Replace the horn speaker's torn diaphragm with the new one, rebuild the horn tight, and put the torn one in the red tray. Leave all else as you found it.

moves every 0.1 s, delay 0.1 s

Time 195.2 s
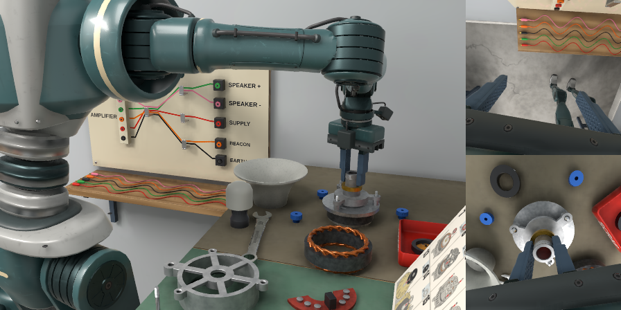C519 R562601498500600500569500428029e542523429 L385562602500600501586500449110e425539546

R500504498499502500500
R500503497
R499503496
hold
R498504496
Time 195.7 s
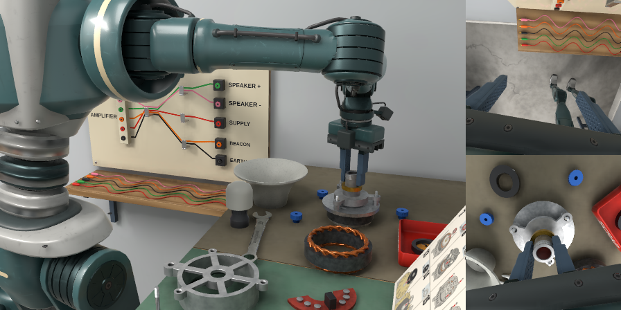C519 R562601498500600500569500428029e542523429 L385562602500600501586500449110e425539546

R497504495
hold
R496504494
R494504495
R494504495499500501500
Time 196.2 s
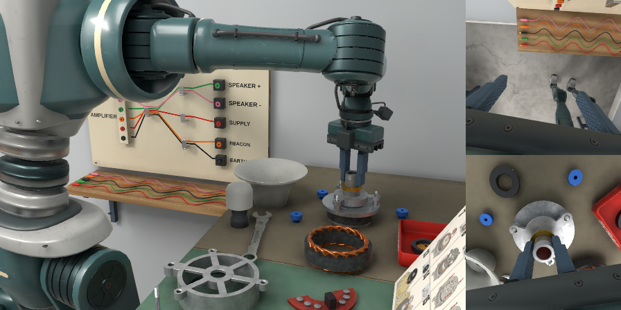C519 R561601498501600501568500427029e542523428 L386562602500600501586500449110e425539546

hold
R497504497
R499504498
R500504499
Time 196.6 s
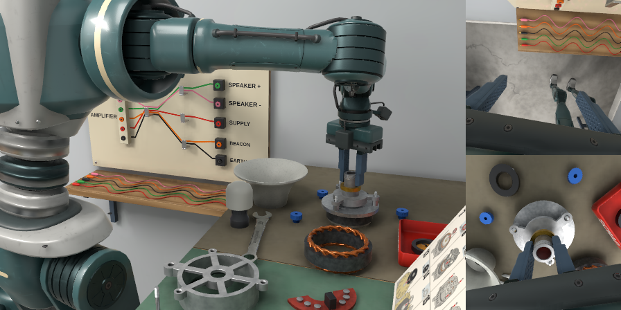C519 R561601497501600501568500427028e541523428 L386562602500600501586500449110e425539546

R501503499
R500503499
R499503499
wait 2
R499504499499501500500
